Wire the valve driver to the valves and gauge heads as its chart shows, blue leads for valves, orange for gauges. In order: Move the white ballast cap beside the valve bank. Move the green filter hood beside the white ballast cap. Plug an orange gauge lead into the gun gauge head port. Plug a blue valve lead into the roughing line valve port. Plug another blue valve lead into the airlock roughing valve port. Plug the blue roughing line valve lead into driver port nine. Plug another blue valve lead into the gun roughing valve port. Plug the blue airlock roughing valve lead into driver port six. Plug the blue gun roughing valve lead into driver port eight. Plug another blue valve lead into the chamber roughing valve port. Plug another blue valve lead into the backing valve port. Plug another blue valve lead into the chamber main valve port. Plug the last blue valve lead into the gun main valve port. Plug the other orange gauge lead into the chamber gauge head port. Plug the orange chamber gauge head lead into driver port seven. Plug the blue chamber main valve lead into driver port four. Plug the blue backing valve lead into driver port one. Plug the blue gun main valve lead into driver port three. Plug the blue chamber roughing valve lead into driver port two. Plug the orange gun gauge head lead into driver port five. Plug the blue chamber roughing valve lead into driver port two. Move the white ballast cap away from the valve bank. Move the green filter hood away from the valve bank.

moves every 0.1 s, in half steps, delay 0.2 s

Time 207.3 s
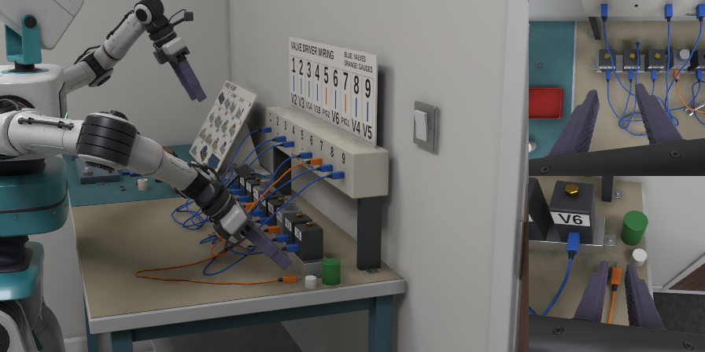C514 R513640645569571514519500402023e438559575 L457573784543590512540493409050e382554817

hold
hold
hold
hold
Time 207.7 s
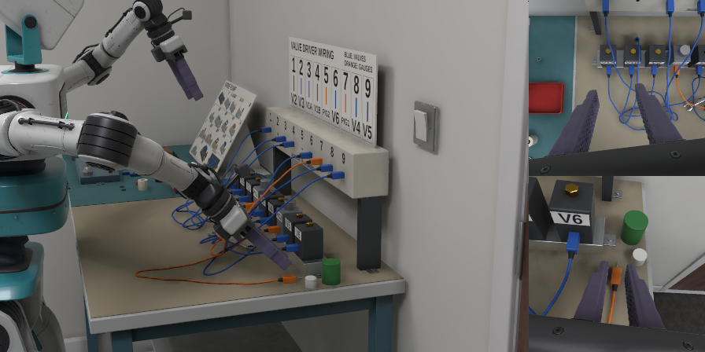C514 R513640645569571514519500402023e438559575 L457572784542590512540493409050e382554817

hold
hold
R506520500
R512538499500500498500
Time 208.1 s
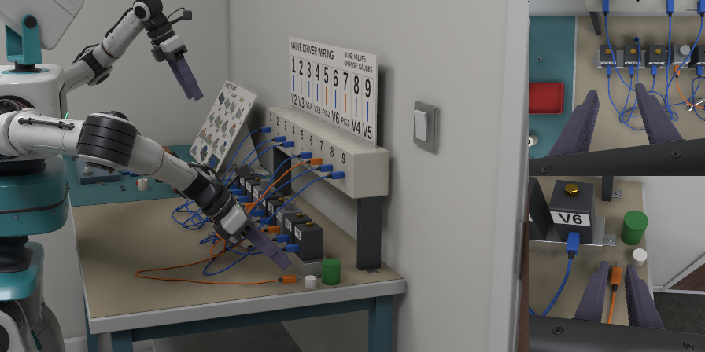C514 R513640645569571514519500402023e438559575 L457572784542590512540493409050e382554817

R510538499
R504526500
R502514500
R502506500
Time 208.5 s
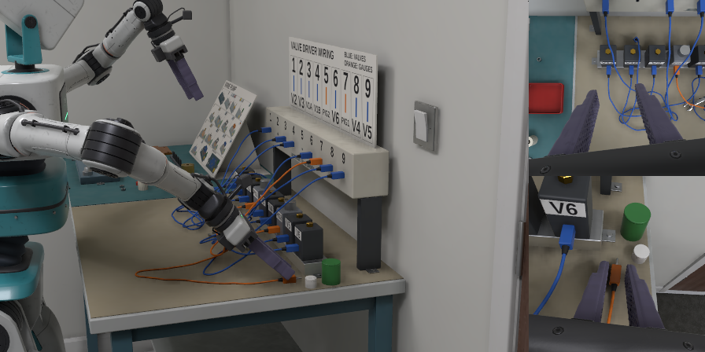C514 R515647645570570513519500402023e439564577 L457572784542590512540493409050e382554817

hold
hold
R500500500500500500477
hold
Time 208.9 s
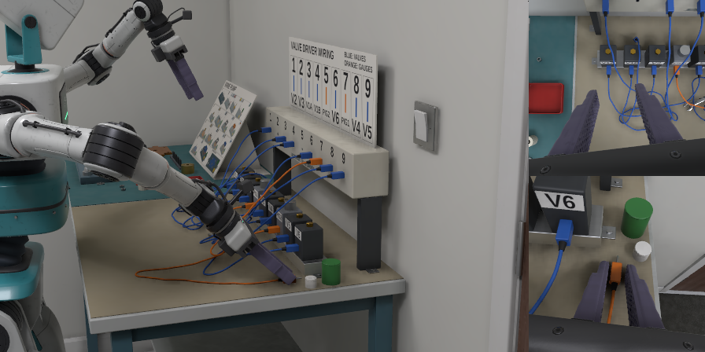C514 R515648645570570514519500402023e440564577 L457572784542590512540493409050e382554817

hold
hold
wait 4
R492478499
R486450497e487470485
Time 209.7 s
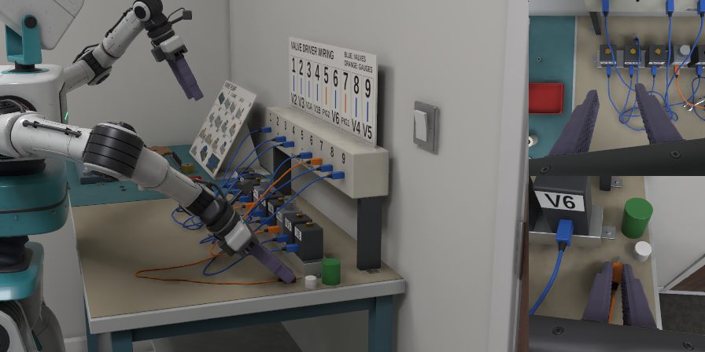C514 R515648645570570513519500402013e440564577 L457572784542590512540493409050e382554817

R480424493e478458477
R475408492500498500500e468454468
R473402492
R472398496500498500500
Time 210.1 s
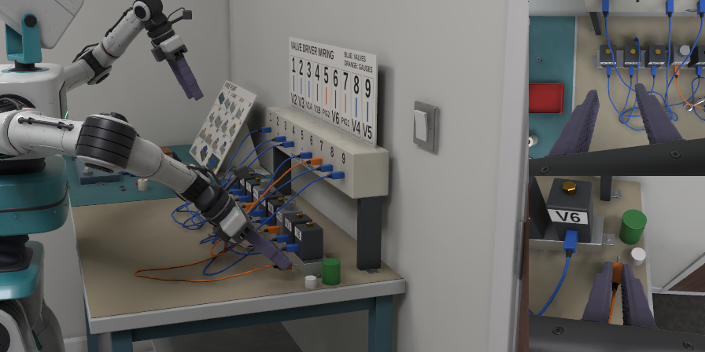C514 R511636644570570514520500402013e434556571 L457573784542590512540493409050e382554817

R470404508
R474410528500498500500e492462503
R478430558500498500500e520456531 L500500500
R480452586500498500500e544458557
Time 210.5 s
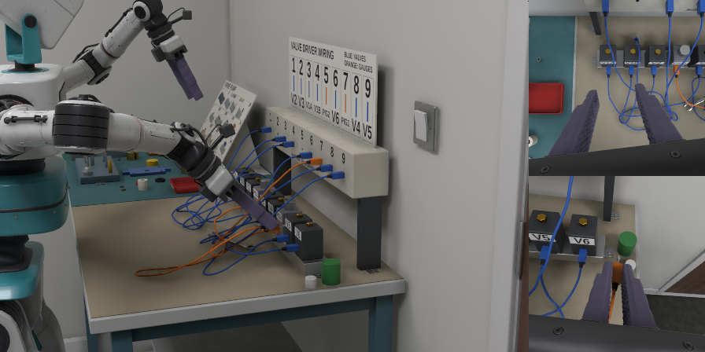C514 R505614645570570515521500402013e429548568 L457572784542590512540493409050e382554817

R482466597500496500500e551460575
R483472599
R483472599500496500500
R483472601e538468590
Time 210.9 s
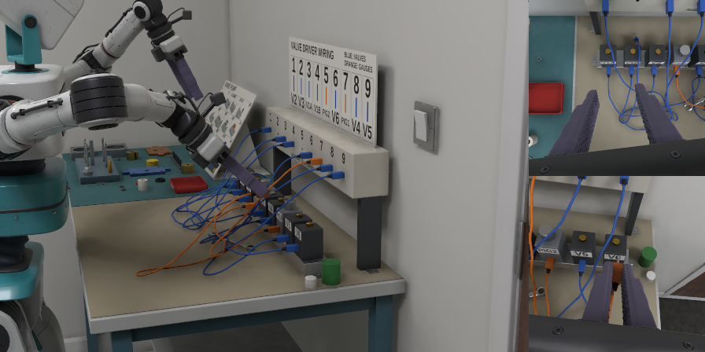C514 R500602666569570517523500403013e440539583 L457572784542590512540493409050e382554817

R483472601502496500500e530468592
R483470601e524476591
R483472599e518478593
R483474599500496500500e510480594
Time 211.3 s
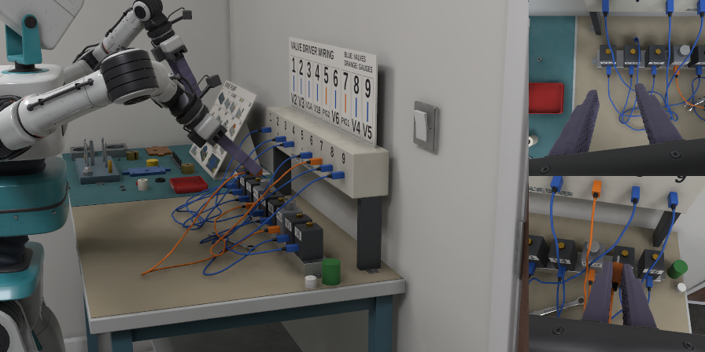C514 R497597686569570518525500403013e447533603 L457572784542590512540493409050e382554817

R491476601500496498500
R503482600
R524496597502498500500
R546510591e504522584
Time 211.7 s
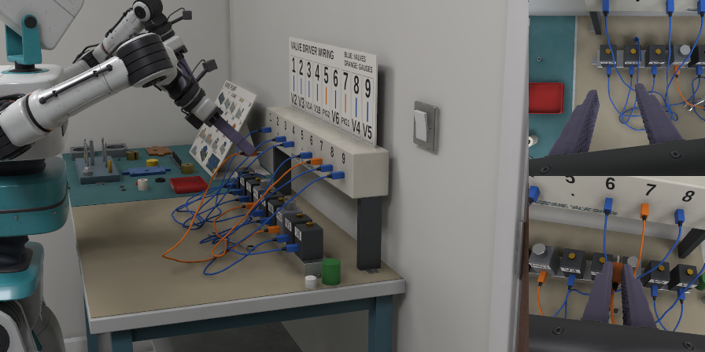C514 R495592709569570519527500404013e449530625 L457572784542590512540493409050e382554817

R562518582e499526580
R567522572
R568524554
R567520536
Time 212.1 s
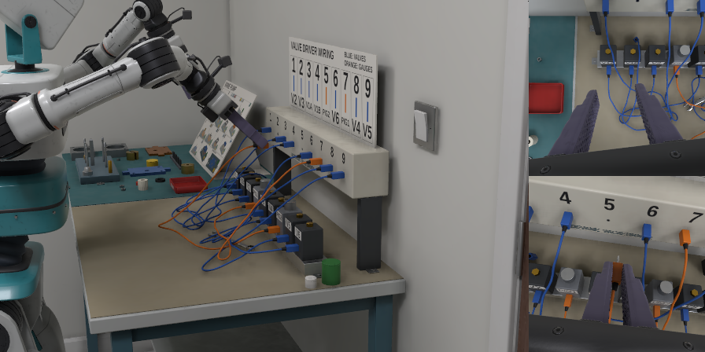C514 R506594728568571519527500404013e450537644 L457572784542590512540493409050e382554817

R549514519
R530508506
R516504499
hold
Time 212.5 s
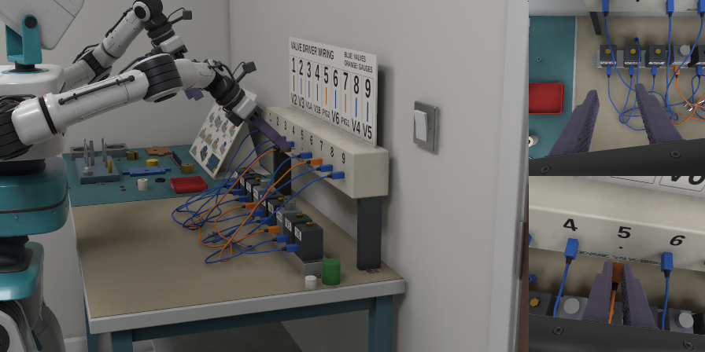C514 R518598736568570520528501404013e450543651 L457572784542590512540493409050e382554817

R502500500
hold
hold
hold
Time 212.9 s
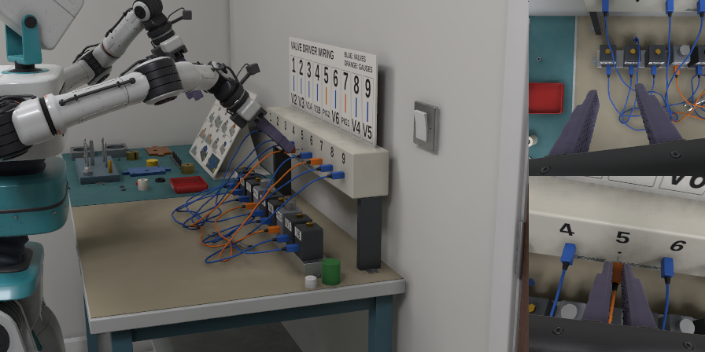C514 R519598736569570520528500404013e450544651 L457572784542590512540493409050e382554817

R502500498500500496500
R506500500500500494500
R510500501
R510500503
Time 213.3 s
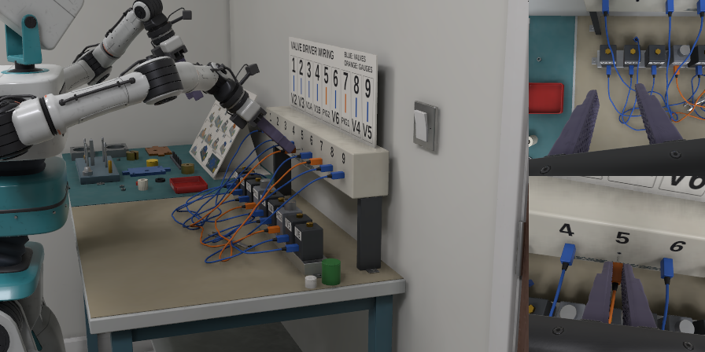C514 R520598736571568520528499404013e450544651 L457572784542590512540493409050e382554817

R510500503
R510500501
R512500503
R516500503
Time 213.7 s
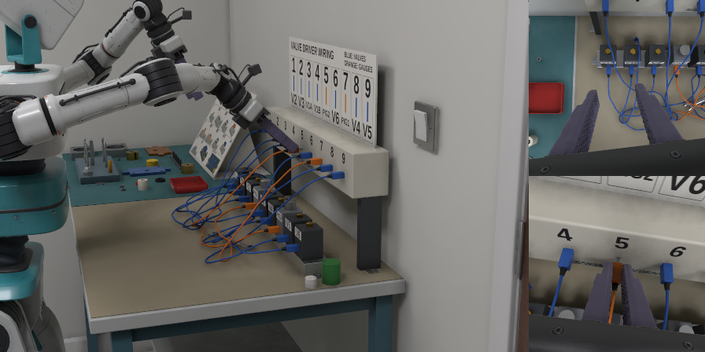C514 R521598736570568520528499404013e450545652 L457572784542590512540493409050e382554817

R516500505
R518500505
R520500505
R522500505
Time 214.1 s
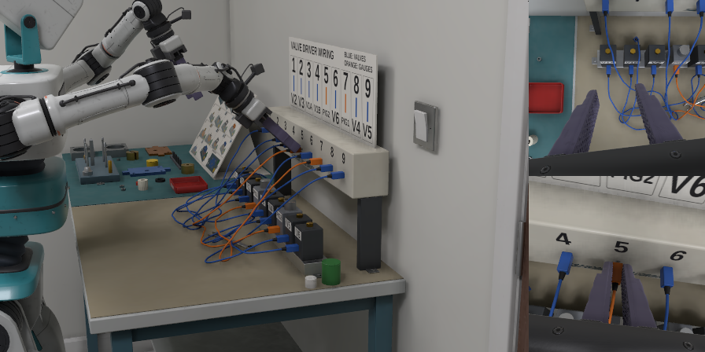C514 R523598736570569519527499404013e449546654 L456572784542590512540493409050e382554817

R518500505
hold
hold
R506500500
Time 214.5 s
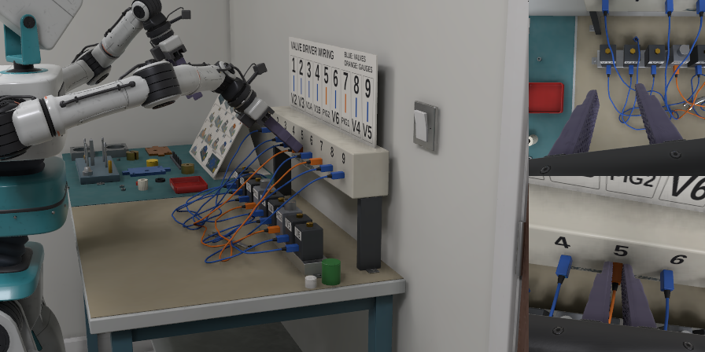C514 R524598737569569519527499404013e449547655 L456572784542590512540493409050e382554817

R498502498502500496510e501488486
R496500498
hold
hold
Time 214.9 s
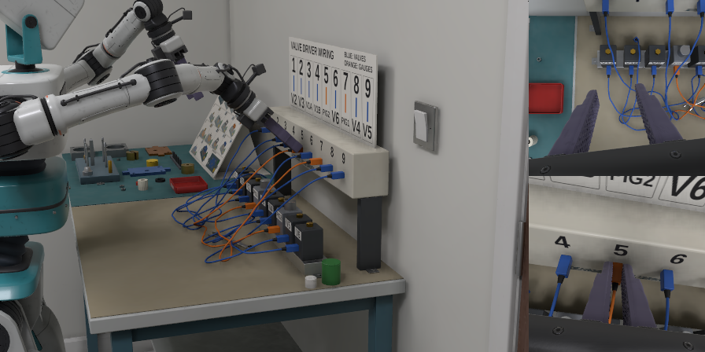C514 R523598737571568520527499404013e449545653 L457572784542590512540493409050e382554817

hold
hold
hold
hold
R480490493 L500500500500500500470
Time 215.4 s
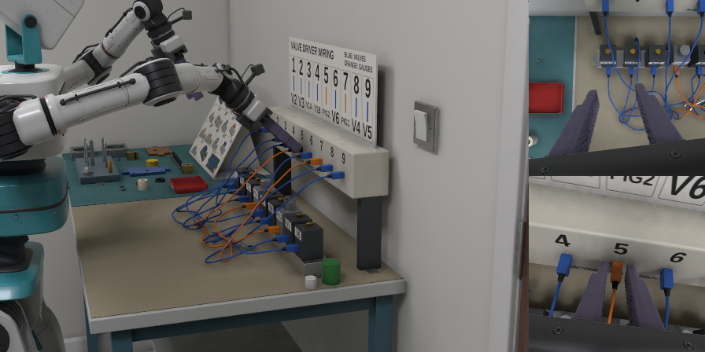C514 R523598737571568520527499404023e449545653 L457572784542590512540493409050e382554817

R459480481500498500500 L502504500
R451476455500496502500 L510518493500502502500
R451482431499494508500e510462415 L521536487500504504500
R466494410497494510500e510470403 L533556480501506508500
